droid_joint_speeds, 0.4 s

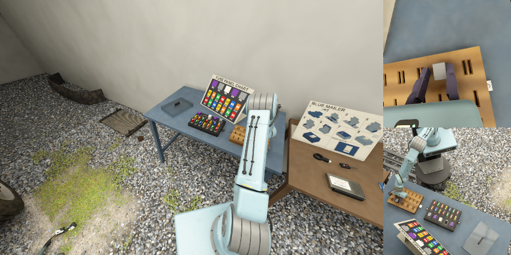R joints 26 54 -24 100 134 25 45, 549 -445 54, 52 -46 -72, -66 -75 0, 34. Torso joints 540. Base. Head -12 43. Camera 21 168 713, 72 -15 -68, -20 -98 0

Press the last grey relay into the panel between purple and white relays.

[-0.01, 0.01, -0.02, 0.00, 0.02, 0.03, -0.02, 1.00, 0.000, 0.000, 0.000, 0.000, 0.00, 0.00]
